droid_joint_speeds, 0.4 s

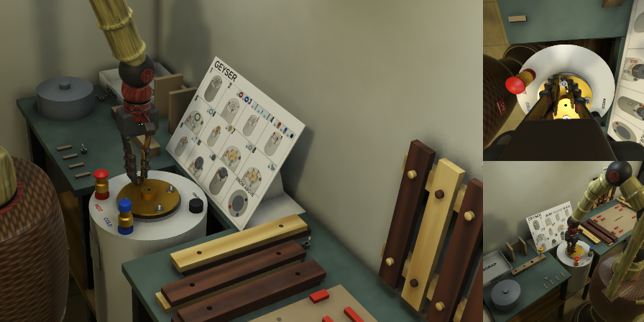R joints -18 4 43 111 -1 23 -76, 413 126 74, -1 -1 -100, 100 8 -1, 18. Torso joints 262. Base. Camera 5 -1181 986, 40 75 -54, 90 -43 7

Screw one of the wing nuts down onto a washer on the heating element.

[0.01, -0.01, 0.00, 0.01, 0.03, -0.02, 2.12, 0.87, 0.000, 0.000, 0.000, 0.000]
